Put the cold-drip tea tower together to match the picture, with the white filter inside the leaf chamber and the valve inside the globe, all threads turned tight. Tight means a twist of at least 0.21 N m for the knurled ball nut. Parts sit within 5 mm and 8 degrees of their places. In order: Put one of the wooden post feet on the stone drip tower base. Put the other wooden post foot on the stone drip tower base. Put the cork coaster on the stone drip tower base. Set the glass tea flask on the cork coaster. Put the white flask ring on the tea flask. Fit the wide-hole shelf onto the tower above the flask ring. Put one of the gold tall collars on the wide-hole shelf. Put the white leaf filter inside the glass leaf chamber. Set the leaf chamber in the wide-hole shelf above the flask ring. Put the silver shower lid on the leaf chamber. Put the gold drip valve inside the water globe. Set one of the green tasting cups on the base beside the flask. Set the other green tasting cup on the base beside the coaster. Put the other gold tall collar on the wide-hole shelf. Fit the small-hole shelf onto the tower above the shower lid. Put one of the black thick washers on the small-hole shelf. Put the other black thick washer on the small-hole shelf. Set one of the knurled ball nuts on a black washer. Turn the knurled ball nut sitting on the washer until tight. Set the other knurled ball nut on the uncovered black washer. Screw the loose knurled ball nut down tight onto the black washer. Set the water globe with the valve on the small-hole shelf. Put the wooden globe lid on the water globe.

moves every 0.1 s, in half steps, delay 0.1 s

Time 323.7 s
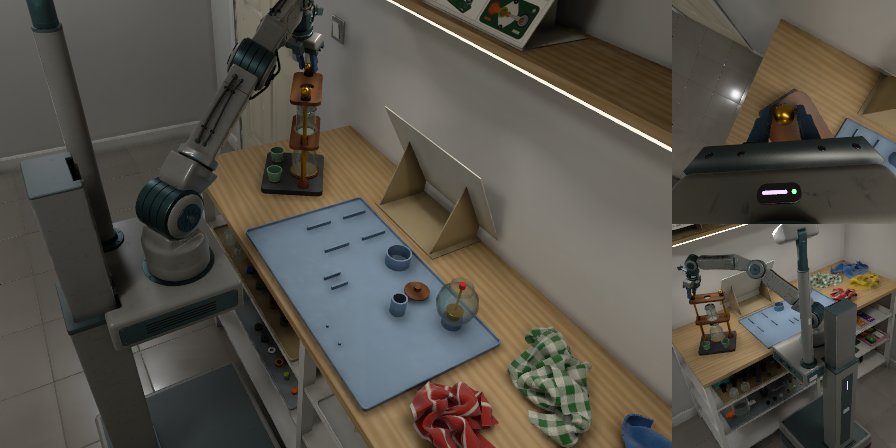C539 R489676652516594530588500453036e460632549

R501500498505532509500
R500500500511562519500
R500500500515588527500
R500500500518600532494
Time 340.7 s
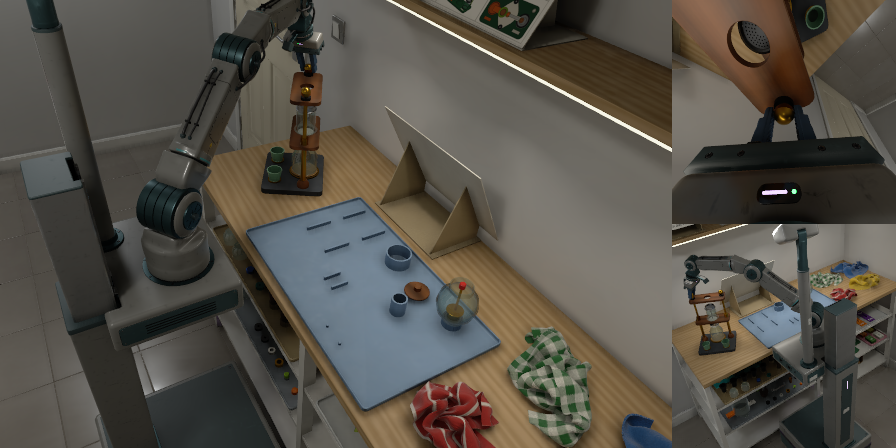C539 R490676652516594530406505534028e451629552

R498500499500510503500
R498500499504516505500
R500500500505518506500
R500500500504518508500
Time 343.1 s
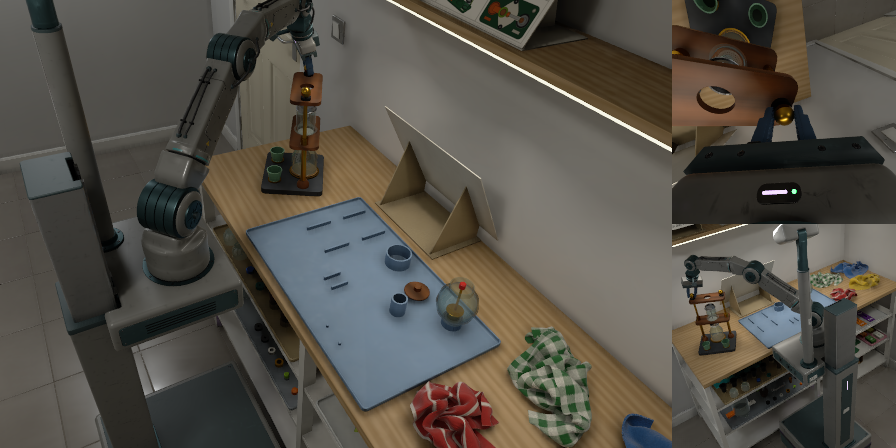C539 R489677652516594529472476593028e448629553

R504500501520604533500
R506498499520608533500
R510500497520610533500
R509500495520610533500
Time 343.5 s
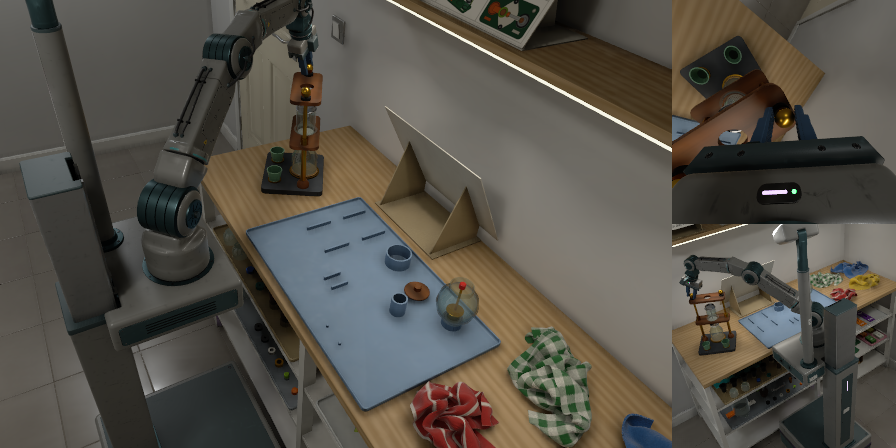C539 R488677653515594530544467583029e445630555

R509500492517606533500
R506502492515596529500
R504500495513578523500
R500500500511556516500
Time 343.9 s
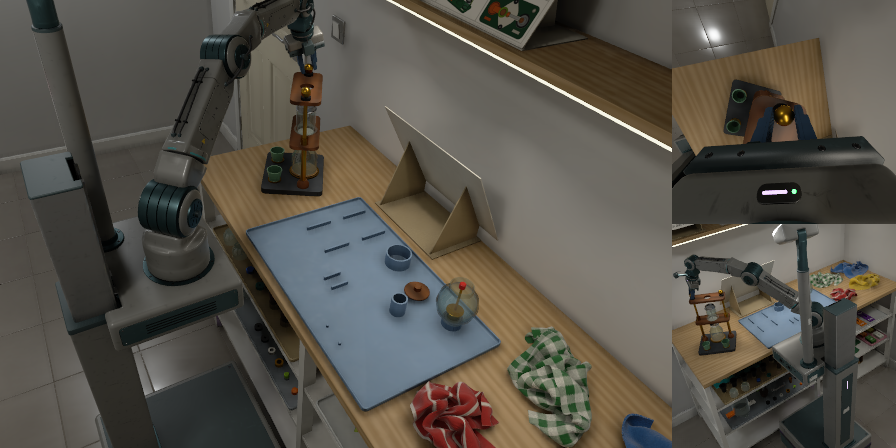C539 R490677652515594530593477527029e444630555

R501500498507538510500
R500500497504528508500
R500500497502520507500
R501500496501516506500
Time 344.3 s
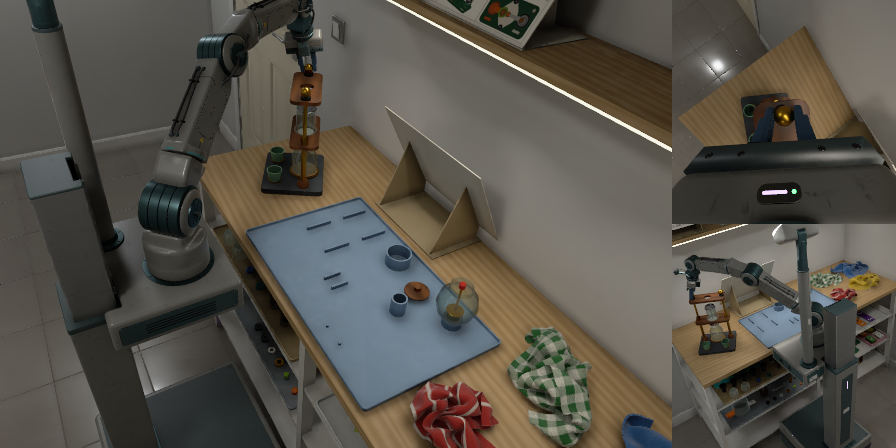C539 R490676653516594531599484497028e442630556

R501500496502514504500
R500500497500510503500
R500500497
hold
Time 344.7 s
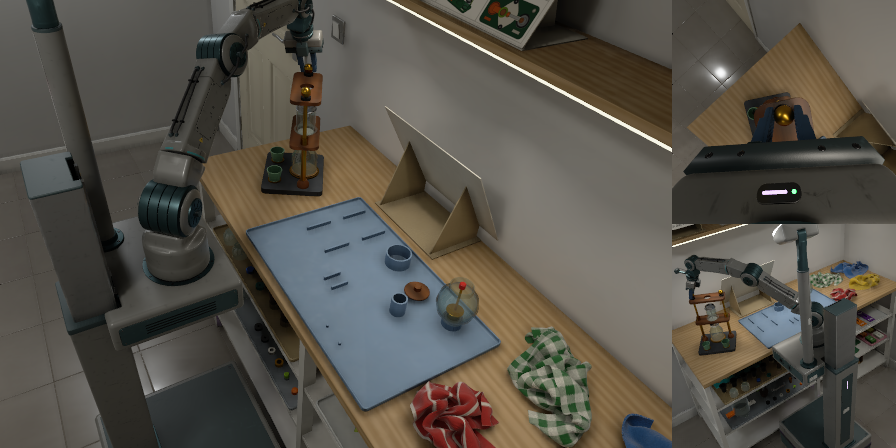C539 R490676653516594531598487488028e442630556

hold
R500500497500502500540
R500500497500500500540
R498498499500500500530
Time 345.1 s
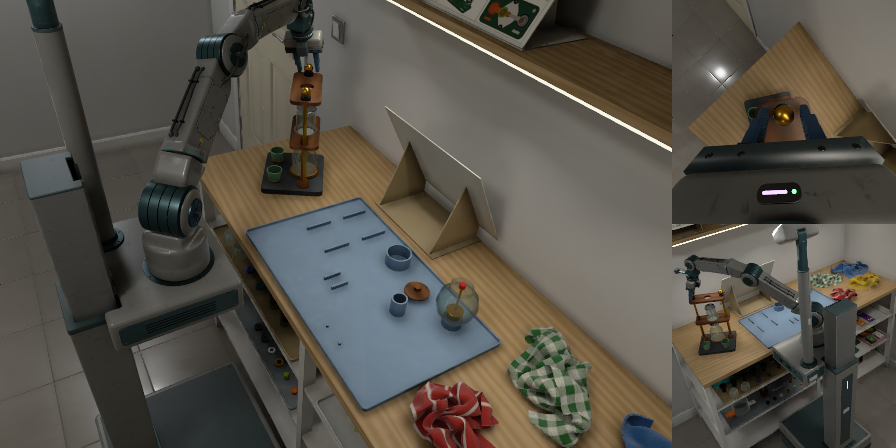C539 R490677652516594530598487487061e442630556

R500500500
hold
hold
R499498492
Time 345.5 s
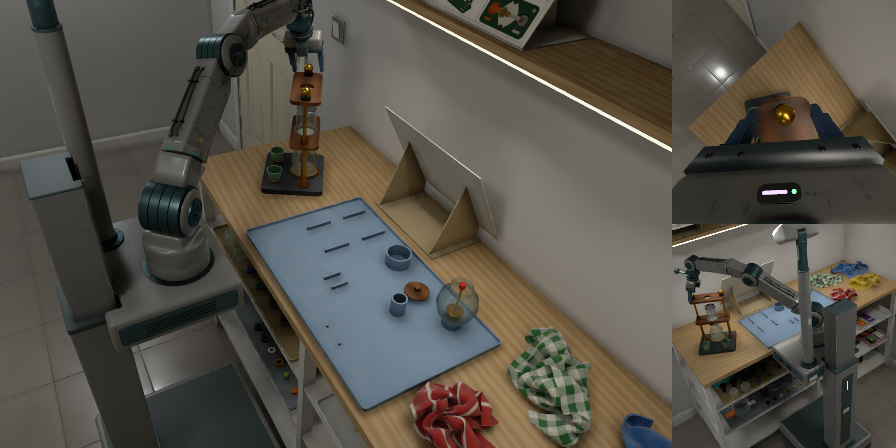C539 R490677652516594530598487487075e442630556

R497494475
R489490449500500503500
R480486424501500506500
R480480411502500507500
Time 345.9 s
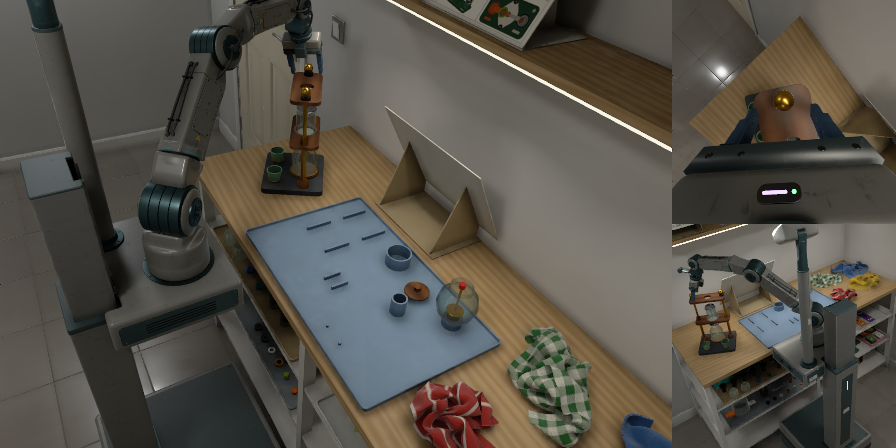C539 R488676645515594530598488487075e439624551

R487468409503500510500
R508456408503500510500
R538442405505498509500
R558442401508498509500
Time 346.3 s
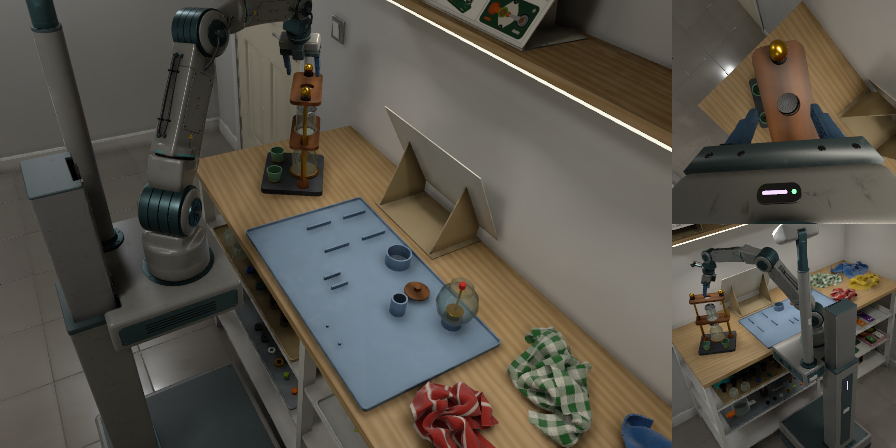C539 R488668627509594533599495487075e435609535

R571454395508500509500
R573478392508500506500
R573500389508498503500
R571518391507498500500
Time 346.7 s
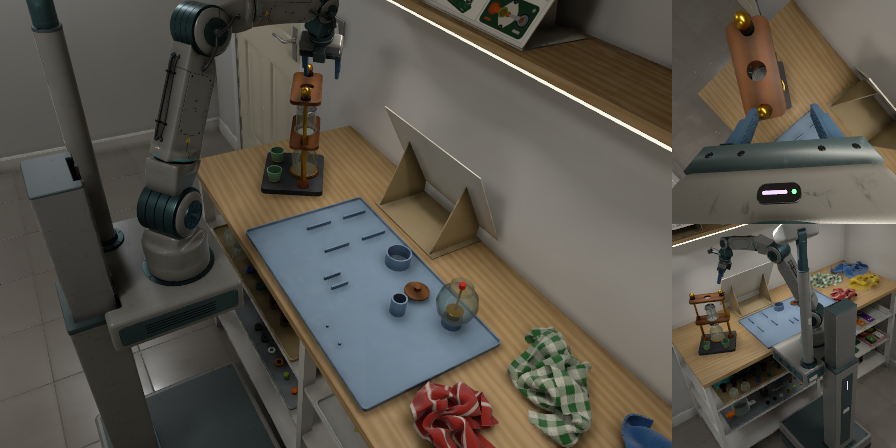C539 R502661605504592539599500488075e439602520

R571532391507500498500
R572542394507500498500
R569544394508498499500
R571544395507498500500
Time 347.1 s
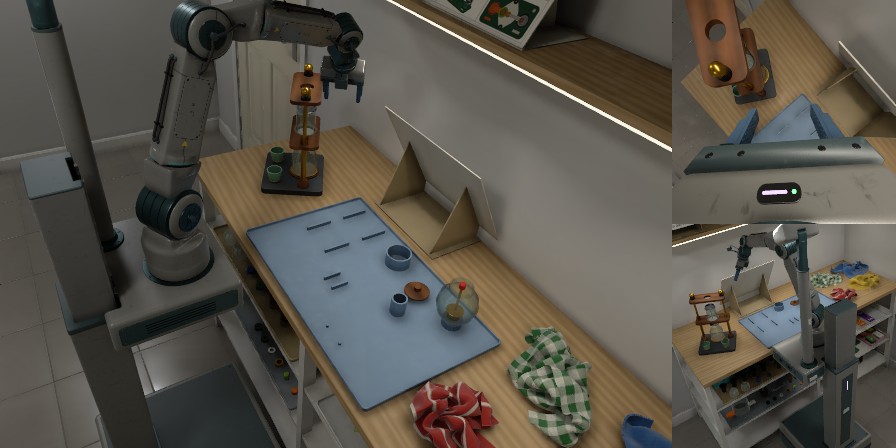C539 R517667583505590544599500488075e442599509

R571544395507500500500
R571546395507500498500
R569546394507498498500
R569546394507498498500
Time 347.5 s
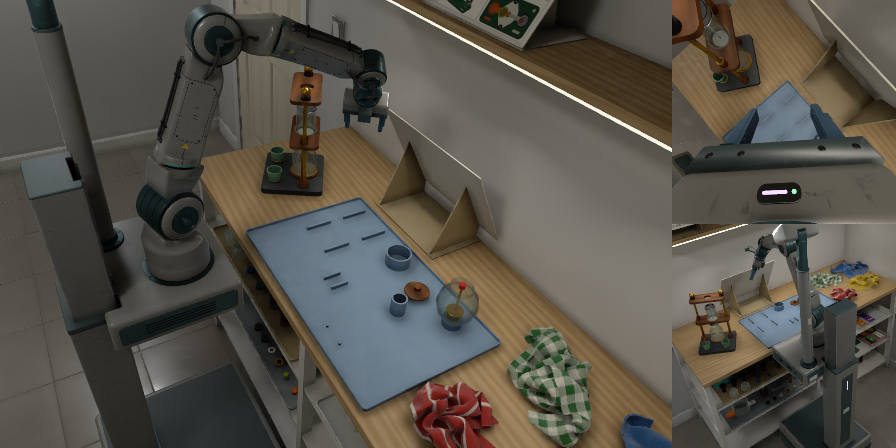C539 R532677561505587549599500489075e448599505

R571544395508500499500e558522497
R571544395508500499500
R571544395507498500500
R570546392506498499500
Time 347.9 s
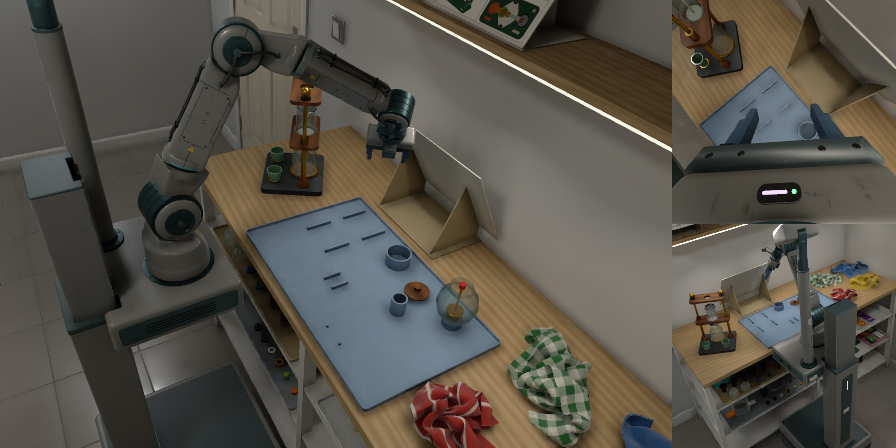C539 R546686539505584554600500490075e460604503

R570546392507500498500
R569544394508500499500
R569544394508500499500
R571546395508500499500
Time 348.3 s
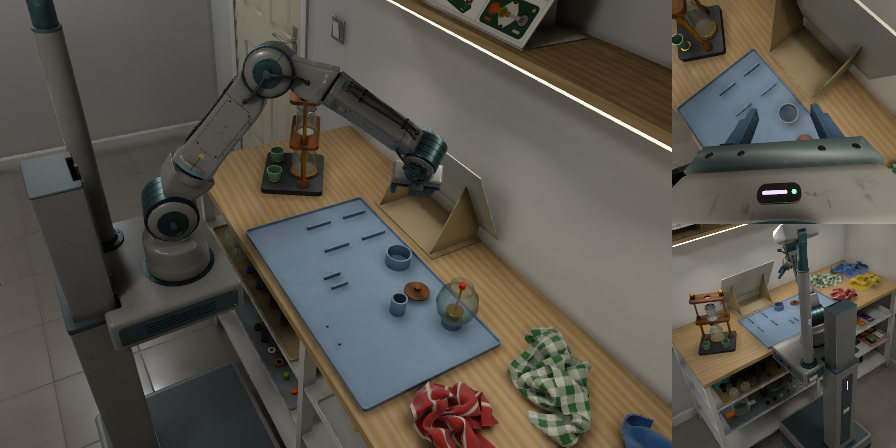C539 R561695517505581558600501491075e476612498

R569546397508500499500
R571546395508498499500
R571546395507498498500
R568544396506500499500
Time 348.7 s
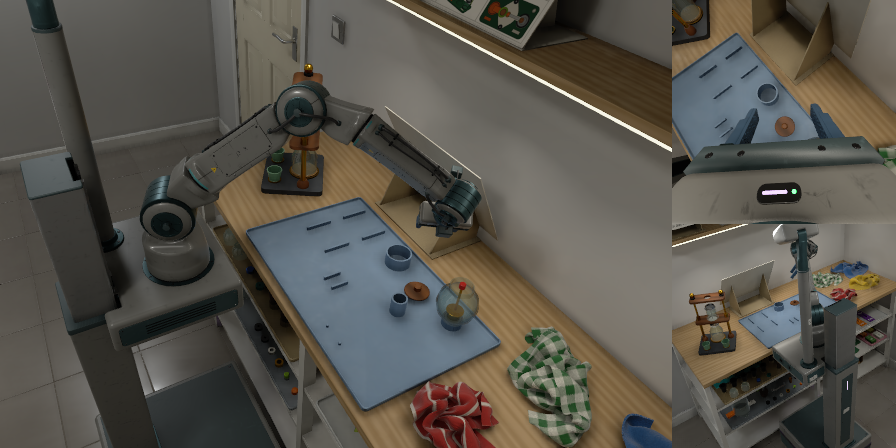C539 R576705496504578563600501492075e493626487

R564542400506500499500
R553536417506500499500
R538526444506500499500
R520512470
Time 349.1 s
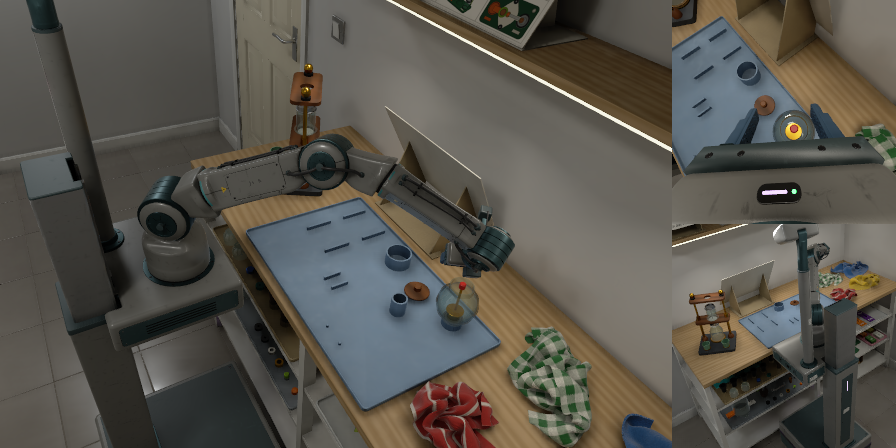C539 R588713477504575566600501493075e506645472

R509504489
hold
hold
hold
hold
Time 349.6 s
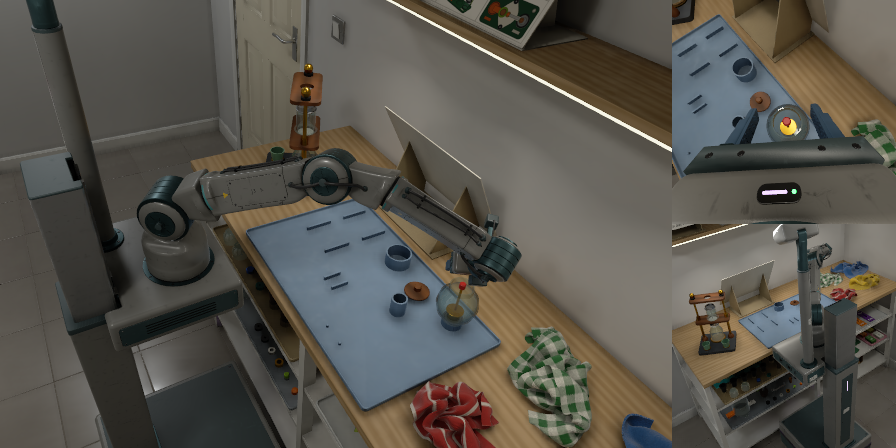C539 R590714474504574567600501492075e508651468

R500514500
R503532500
R503552500
R503558500e512528504
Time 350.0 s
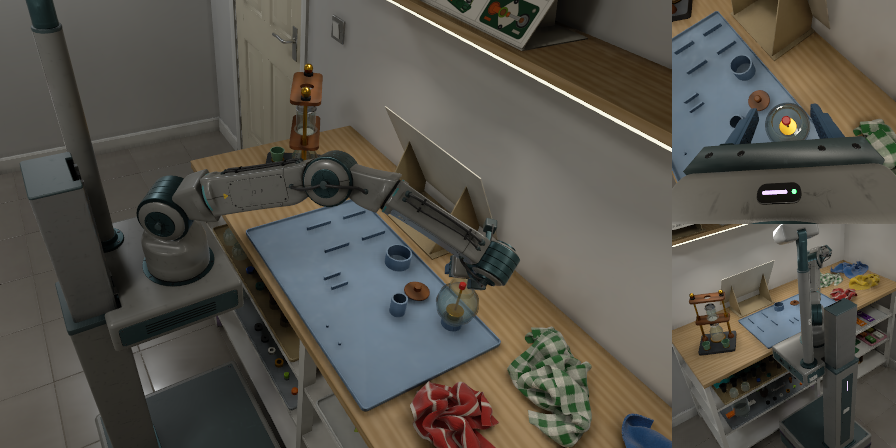C539 R590718474504574567600501492075e509653468

R500548500
R499534502
R500516500
R500506500
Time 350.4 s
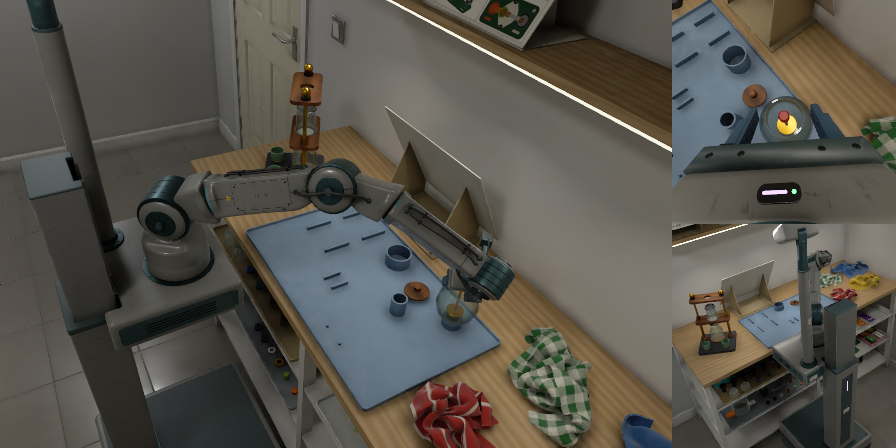C539 R590728474504574567600501492075e511657468

hold
hold
R500500500500500500494
hold
R500500500500500500494
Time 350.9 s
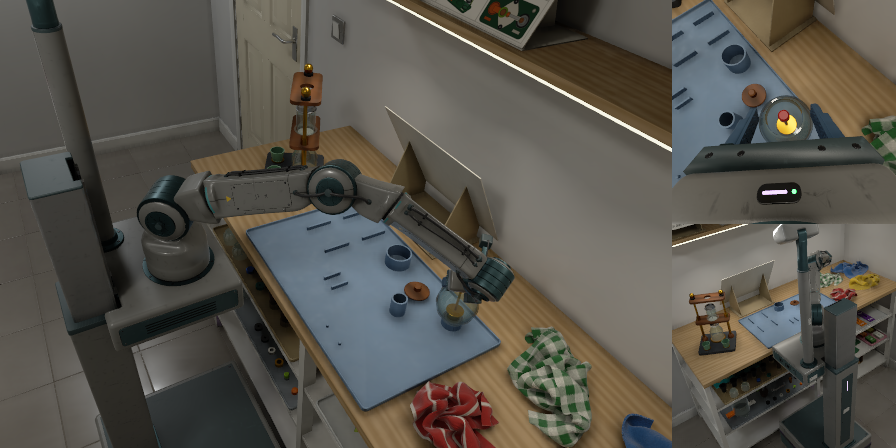C539 R591728474504574567600501492071e511658468

hold
R500498500501500498494
hold
R500500500500500500494
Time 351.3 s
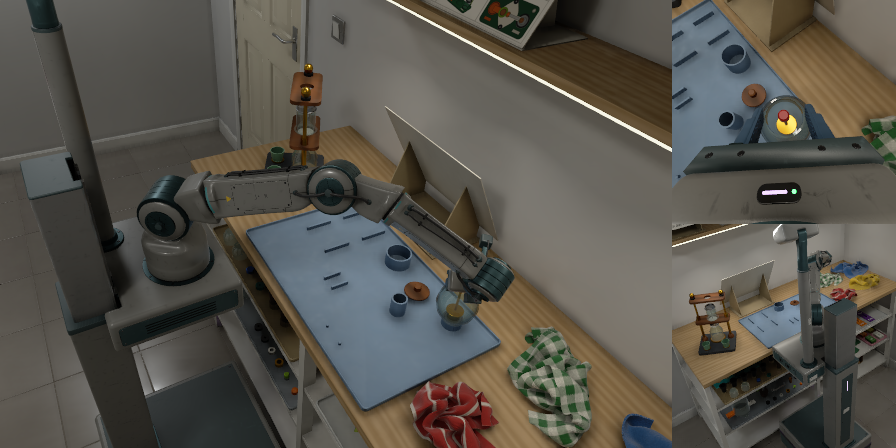C539 R591728474505574567600501492059e511658468

hold
R500498500
R498484499
R500462500
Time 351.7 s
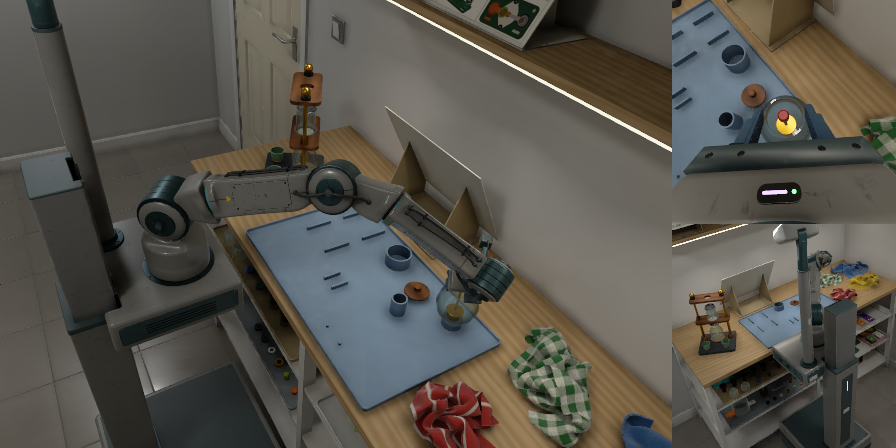C539 R591728474505574567600500492059e511658468

R499432502
R495410504
R480402523
R460406545
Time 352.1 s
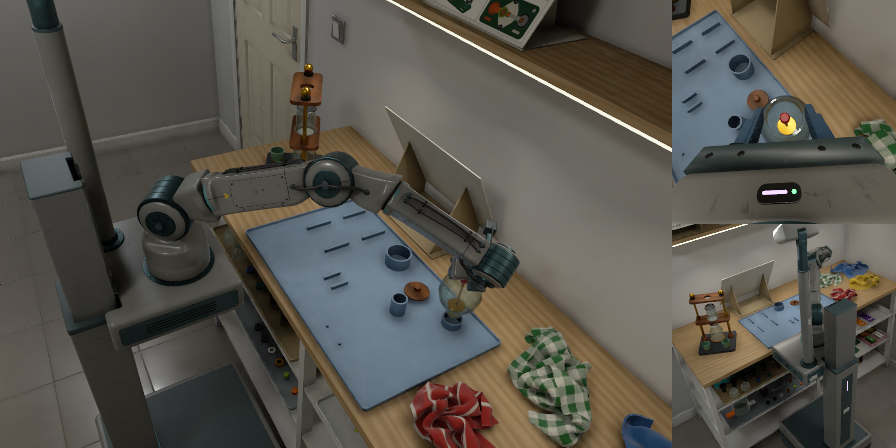C539 R590716475505574567600501492059e509652468

R442418569500498500500
R429428582e439398566
R423436587500496500500
R423436587
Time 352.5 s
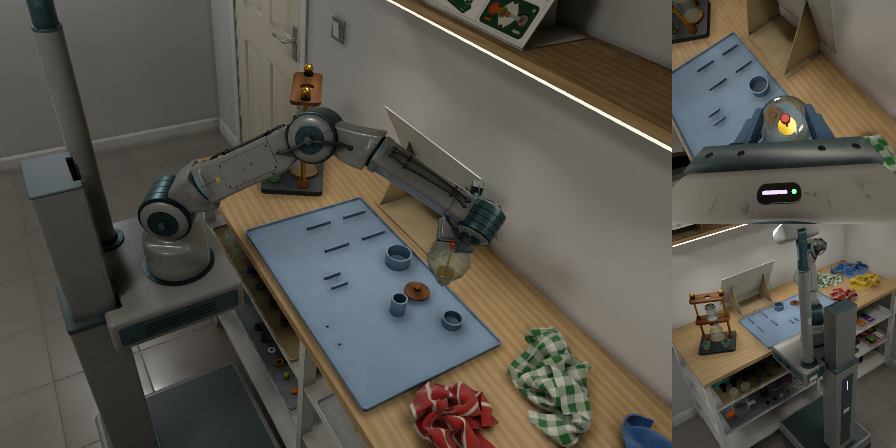C539 R580699487504574567600501493059e498632479

R423436587
R424436585502498501500
R423436587502496501500
R426436587500496500500
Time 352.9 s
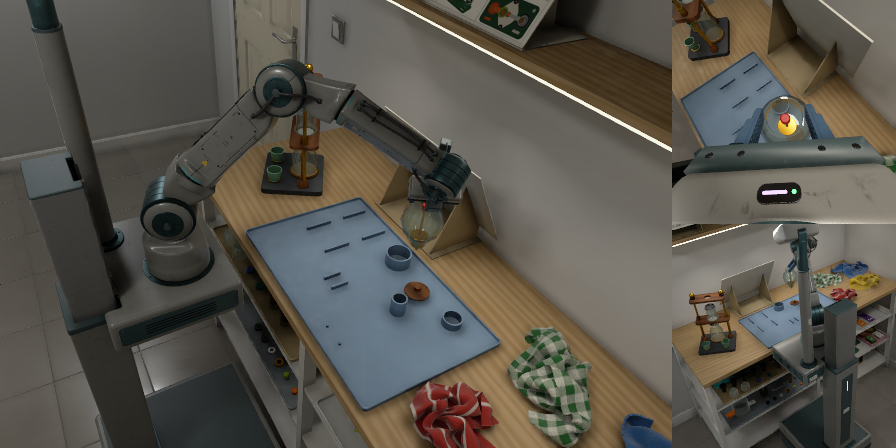C539 R564686505503574567600500494059e481614489

R424436588500496500500
R423436587
R423436587500498500500
R424436585500498500500
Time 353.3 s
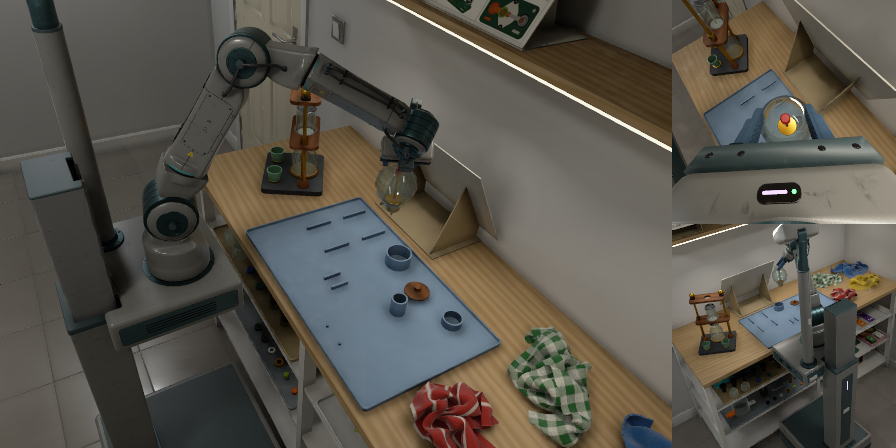C539 R548674523502574567600500497059e463603493

R426438587500496500500
R426438587
R424436585
R423436587502498501500
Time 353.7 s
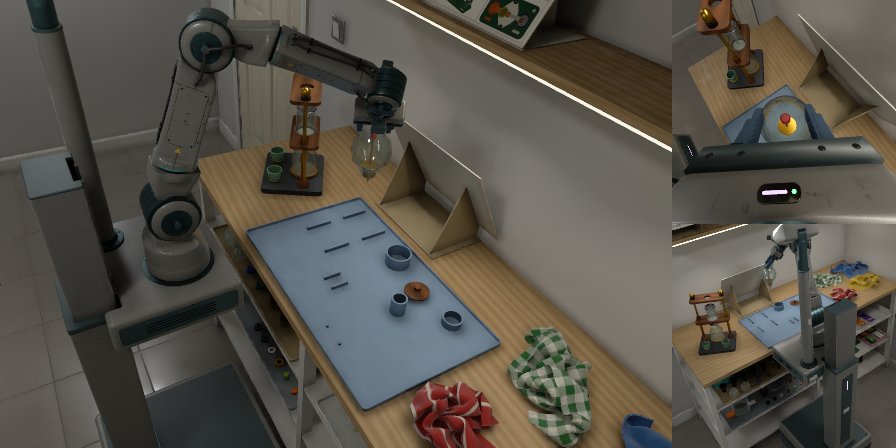C539 R532661541501575566600500498059e446597492

R423436587503496500500
R426438587
R426436587500496500500
R424436585
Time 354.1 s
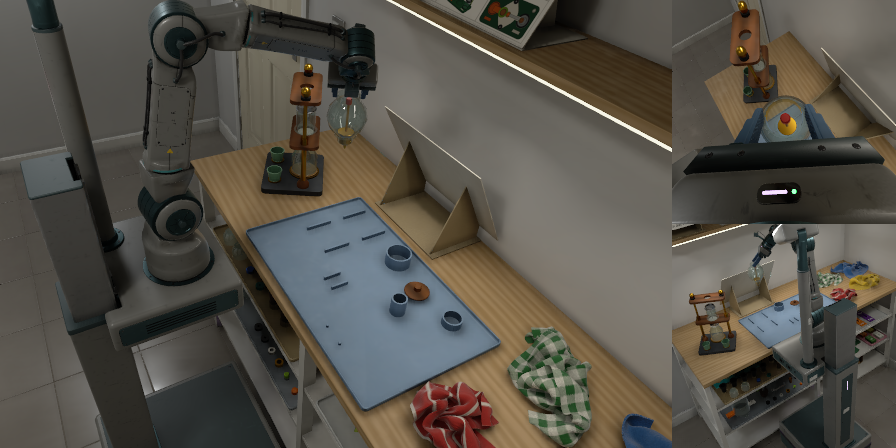C539 R516648559500574567600500500059e434594489

R424438588
R423440587503498500500
R422446589
R419458592500496500500
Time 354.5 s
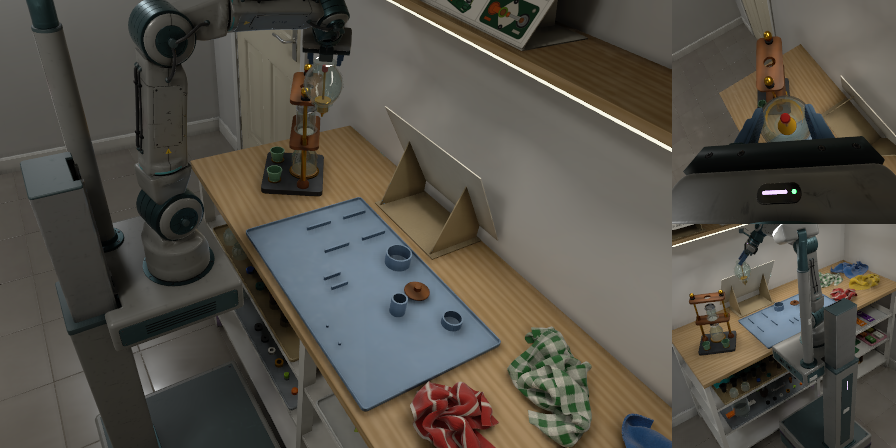C539 R500636577499574567600500502059e429593488

R418478596
R418498596
R422518591502498501500
R429530579
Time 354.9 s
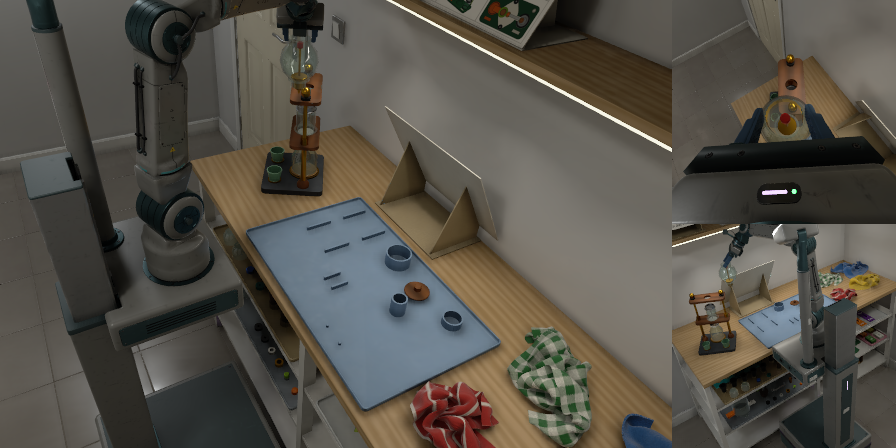C539 R483631597497575566600500503059e428594490

R448534558500498500500
R468526536
R483516519
R490510510
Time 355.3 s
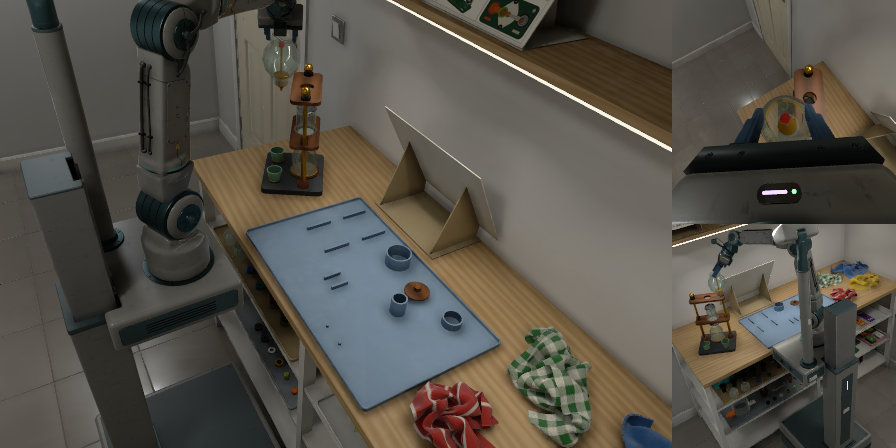C539 R471637610497575567600500505059e429594495

R495504506
R497500500500498500500
hold
hold
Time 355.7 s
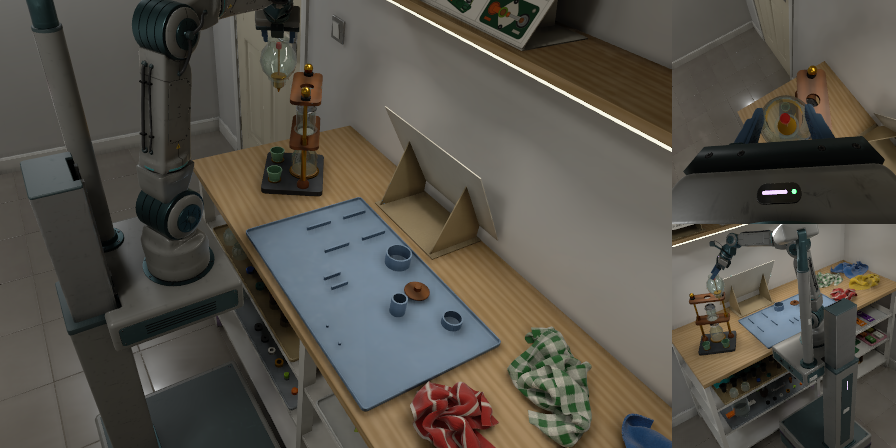C539 R470639612496575567600500505059e429594495

R501498498
hold
hold
R513498510
R525500524
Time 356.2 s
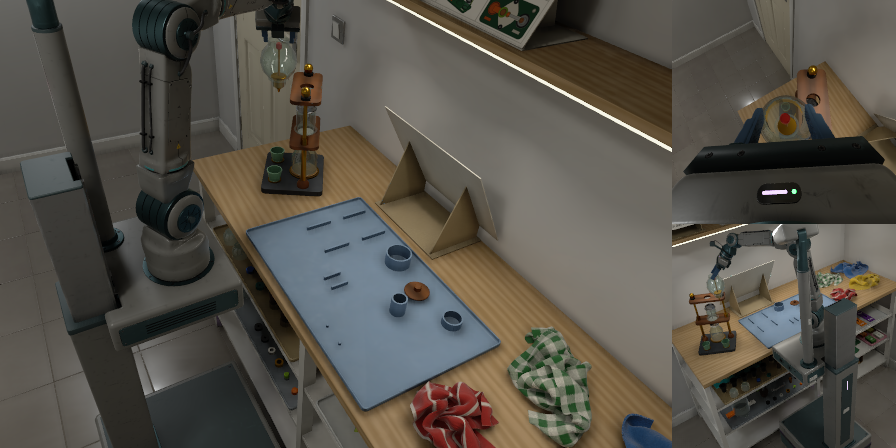C539 R470639612496575567600500506059e429594496

R541502542
R549504551
R554502554
R555502553
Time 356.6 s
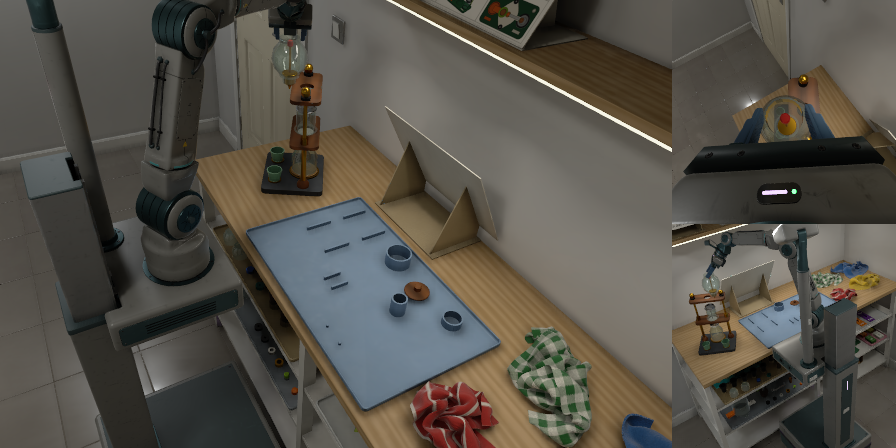C539 R478639621496575566600500506059e435596504

R554502551
R549506548
R531518532
R515530514
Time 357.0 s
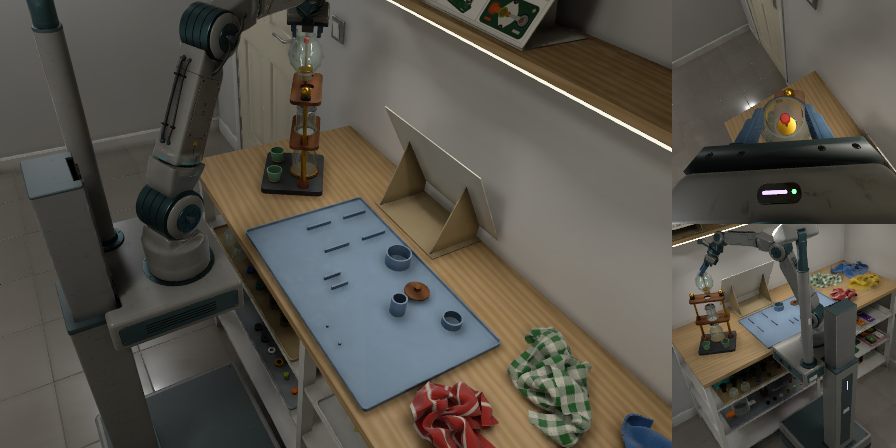C539 R489641631496575566600500506059e444602516

R502532501
R500526497
R501522498
R501516498
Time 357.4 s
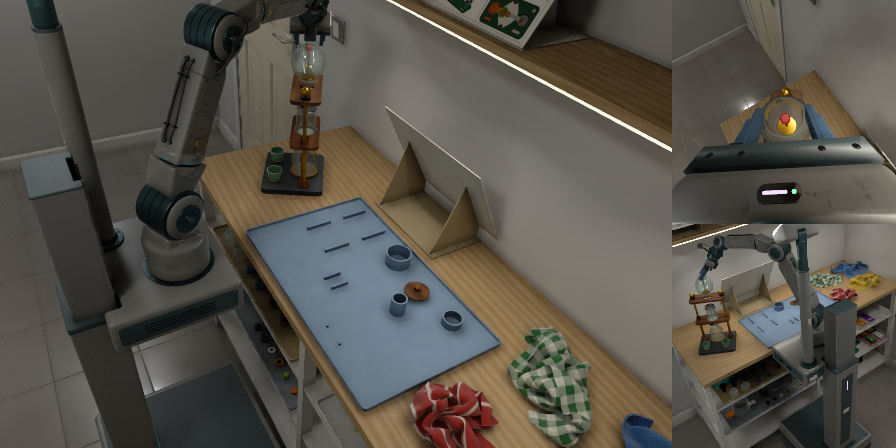C539 R490647632496574567600500505059e446603518

R498508499
hold
hold
hold
hold
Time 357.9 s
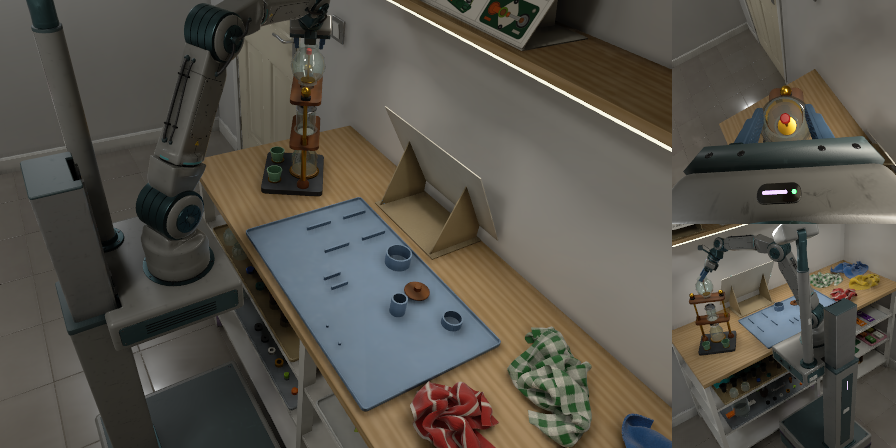C539 R490649632496575567600500506059e446603518

hold
R500496497
hold
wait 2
R501506498
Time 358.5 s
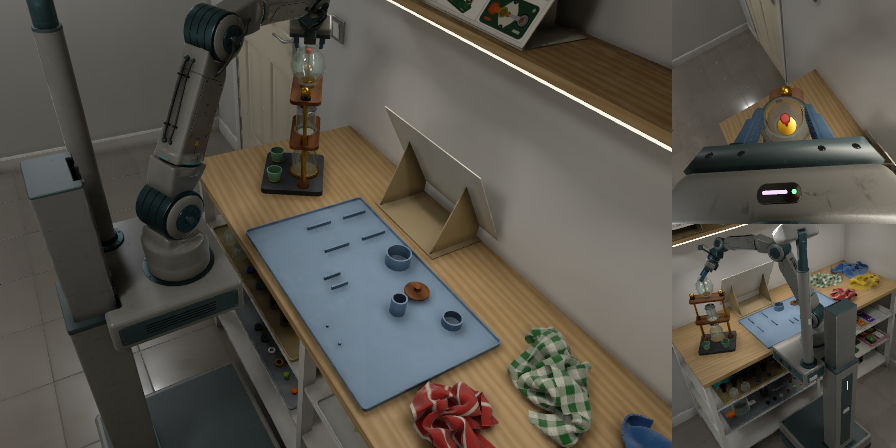C539 R490649632496574567600500506059e446603518

R501514498
R501518498
R500516497
R500508497
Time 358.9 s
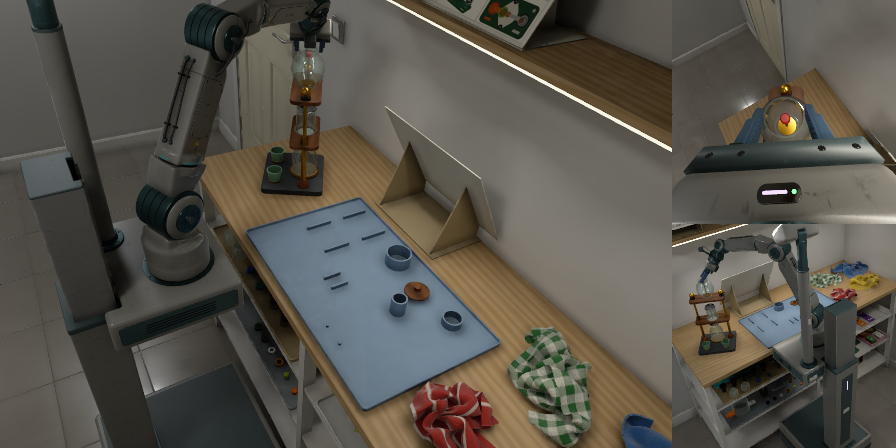C539 R490652632496574567600501506059e446603518

hold
hold
R500502500500500500516
hold
hold
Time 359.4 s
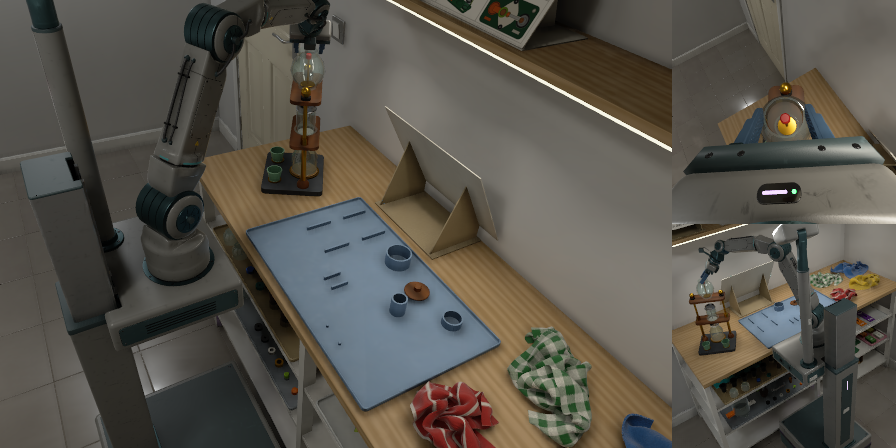C539 R490653632496574567600500506064e446603518

R500500500
R500498497
R501488488
R502474474
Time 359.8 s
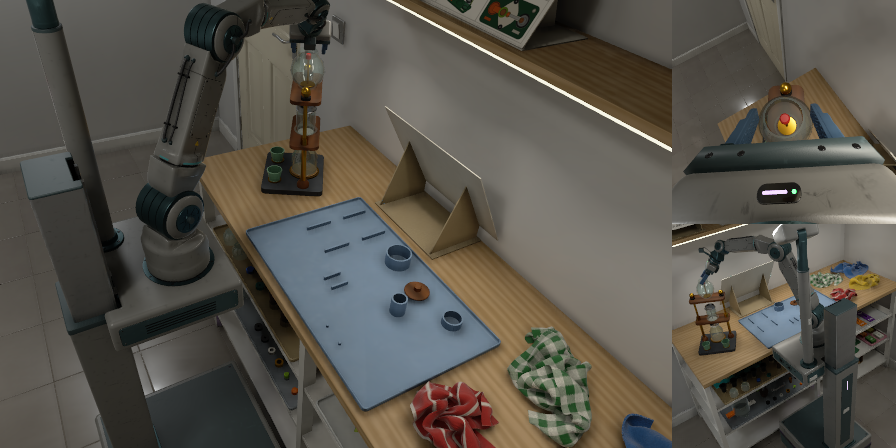C539 R490653632496574567600500506075e446603518

R505456454
R509450436
R523478421
R536518417
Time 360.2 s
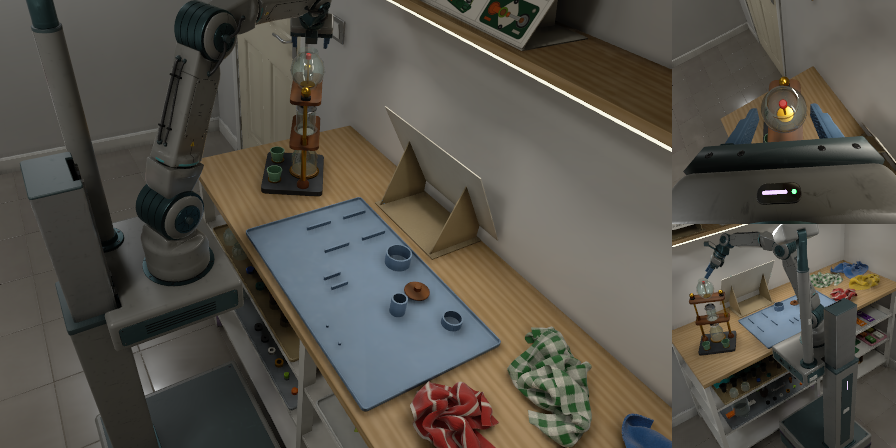C539 R491644622496574567600500505075e443600511

R550552415
R557566413
R560572410
R559572407
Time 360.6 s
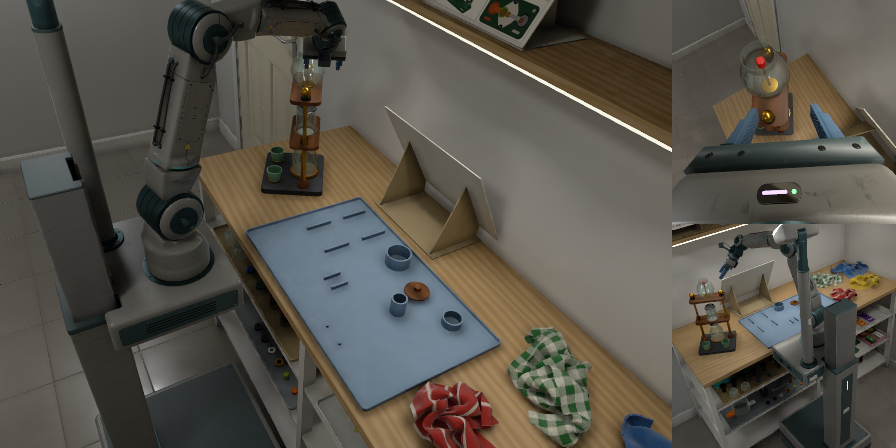C539 R502655604496574567600500505075e443598503

R558574408
R558574408500500500500
R560574410
R561574408
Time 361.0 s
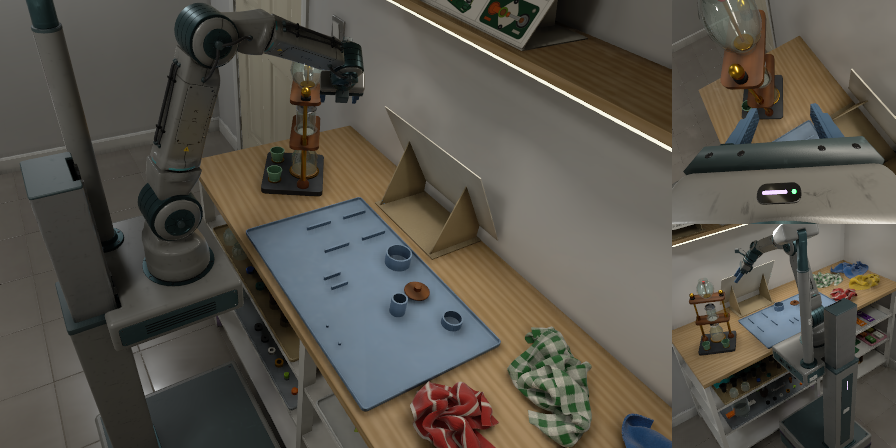C539 R514670585496574567600500505075e446598499

R558574408
R558574408
R560572410e553520500
R560572410
